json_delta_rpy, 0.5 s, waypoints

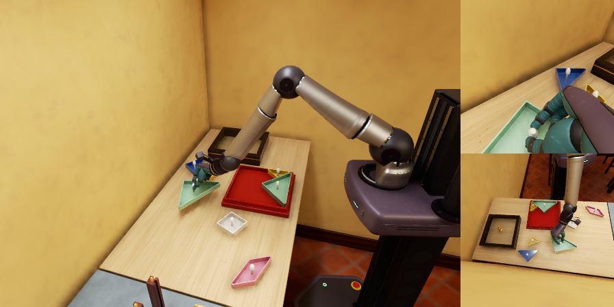R 697 -200 86, 52 17 -83, 32 -95 0, 4, tips 14 32 124, 16 57 125, 6 44 65, -10 41 57, -21 40 52. Base. Camera 479 767 834, 6 -85 -52, -100 -6 -2

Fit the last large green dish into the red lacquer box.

{"arm": {"position": {"x": -102.4, "y": -0.6, "z": 17.3}, "rotation": {"roll": -0.1, "pitch": 0.1, "yaw": -22.1}, "grip": 0.00, "thumb": {"thumb_x": 3.0, "thumb_y": 12.0, "thumb_z": -3.0}, "index": {"index_x": 1.7, "index_y": -10.5, "index_z": -3.8}, "middle": {"middle_x": 0.0, "middle_y": 1.0, "middle_z": -1.5}, "ring": {"ring_x": -0.4, "ring_y": 1.4, "ring_z": -1.3}, "little": {"little_x": 0.0, "little_y": 1.0, "little_z": -0.9}}, "base": {"forward": -0.1, "left": -0.2, "turn_left": 0.0}}
